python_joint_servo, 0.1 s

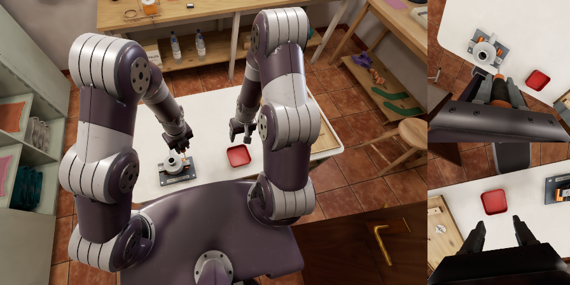R joints 5 41 7 127 1 5 -7, 364 -216 225, -1 0 -100, 0 100 0, 60. L joints -29 40 0 125 1 14 -130, 353 29 262, 0 0 -100, 37 -93 0, 30. Torso joints 914. Base. Head -13 63. Camera 4 -16 950, 44 -11 -89, -23 -97 0
right.servo_j([0.090, 0.721, 0.123, 2.209, 0.024, 0.093, -0.117])
right.gripper.move(0.060)
left.servo_j([-0.498, 0.693, 0.006, 2.188, 0.011, 0.252, -2.277])
left.gripper.move(0.030)
torso.move(0.914)
base.move(0.000, 0.000, 0.000)
head.move(-0.235, 1.098)

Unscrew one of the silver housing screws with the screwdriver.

left.servo_j([-0.495, 0.735, 0.034, 2.159, 0.010, 0.209, -2.658])
left.gripper.move(0.000)
